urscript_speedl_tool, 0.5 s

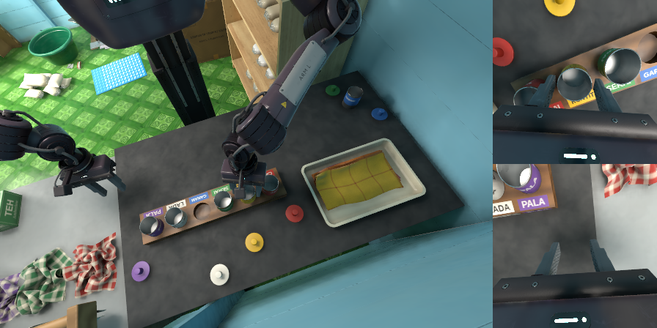R -443 583 203, 6 98 -19, -97 1 -26, 47. L -51 617 199, -2 98 -20, -99 0 14, 60. Base. Camera 693, -7 91 42, 100 8 0

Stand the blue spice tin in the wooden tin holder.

speedl(in_tool([0.000, 0.000, 0.000, 0.00, 0.00, 0.00]), a=5) # right
rq_move(147) # right
speedl(in_tool([-0.041, -0.047, -0.082, 0.03, 0.01, -0.12]), a=5) # left
rq_move(109) # left
set_base([0.000, 0.000, 0.000])
